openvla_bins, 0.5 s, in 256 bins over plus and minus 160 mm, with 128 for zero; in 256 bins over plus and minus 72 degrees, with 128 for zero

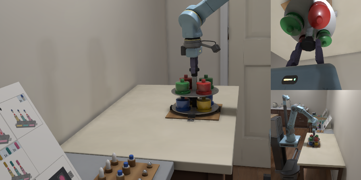R 222 -76 1317, 6 97 23, -37 24 -90, 38. Base. Camera 1287, -6 -97 -24

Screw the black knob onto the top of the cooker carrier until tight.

119 126 140 134 226 152 101 128 128 128
